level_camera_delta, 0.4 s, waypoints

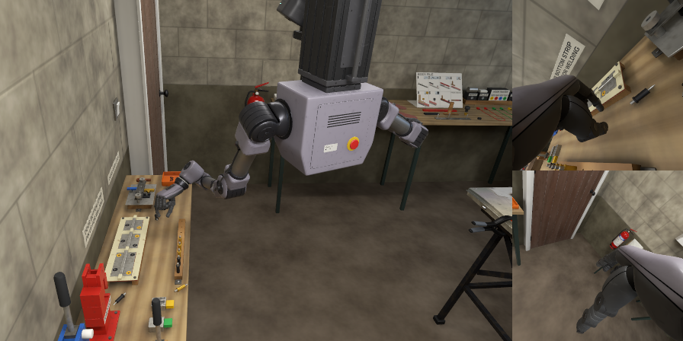R 387 676 1807, 0 100 0, -46 0 89, 96, tips 15 -12 123, 26 105 124, 5 106 125, -16 106 122, -40 102 103. L -340 980 1428, -6 91 -40, 88 24 40, 10, tips 15 -29 124, 22 -65 126, 5 -44 74, -11 -40 66, -27 -38 59. Base. Camera 1892, 3 46 89, 100 -5 0

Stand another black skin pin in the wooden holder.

R500500500 L456516551551479500500t500500500i500500500m500500500r500500500l500500500 B500500500
